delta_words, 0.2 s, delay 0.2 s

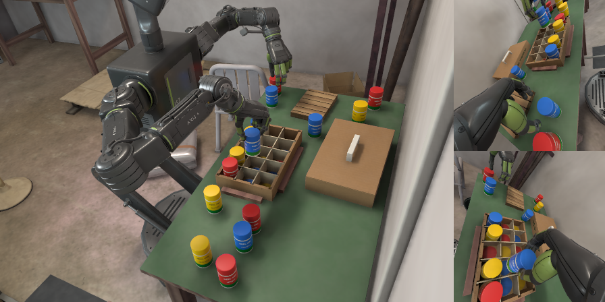R 7 657 847, 0 100 0, 85 0 52, 40, tips 16 16 125, 24 71 125, 6 71 126, -10 43 56, -22 42 51. L 113 704 1232, 0 100 -1, -29 1 96, 55, tips 15 -12 124, 24 -82 125, 6 -82 125, -10 -40 66, -22 -39 60. Base. Camera 821, -7 65 76, 99 10 0

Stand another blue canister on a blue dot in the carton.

R right 0 close 15t501519497i499492498m500490497r500500500l500500500 L right 4 down 7 away 68 tipaway 1t499501500i500499500m500499500r500500499l500500500 B500500500
